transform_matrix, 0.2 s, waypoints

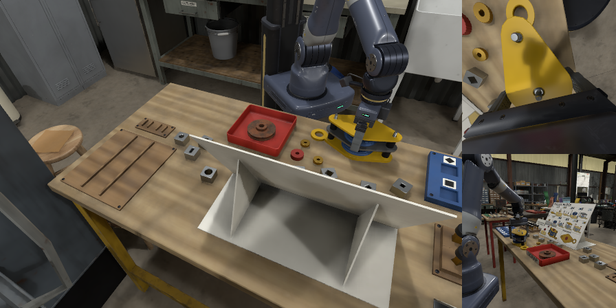R 470 -94 53, 1 0 -100, -58 81 -1, 101. Camera 916 -630 607, -67 22 -70, 36 93 -6
matrix: -0.812 -0.584 0.008 0.470 -0.584 0.812 -0.004 -0.094 -0.004 -0.008 -1.000 0.053; gripper: 0.101

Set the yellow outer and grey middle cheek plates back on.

matrix: -0.812 -0.584 0.008 0.469 -0.584 0.812 -0.005 -0.094 -0.003 -0.009 -1.000 0.058; gripper: 0.091
